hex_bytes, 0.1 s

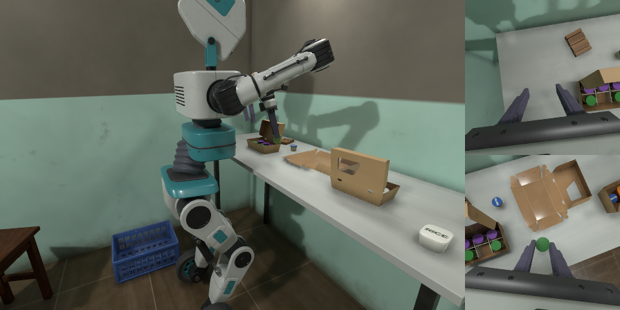R 201 248 1060, 26 97 -1, -2 -1 -100, 36. L 113 251 1499, 22 97 12, 46 0 -89, 70. Base. Camera 390, 0 31 95, 100 1 0

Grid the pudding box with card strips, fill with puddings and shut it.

7CE74281483D7E871DBE5800800800800800800742800800800
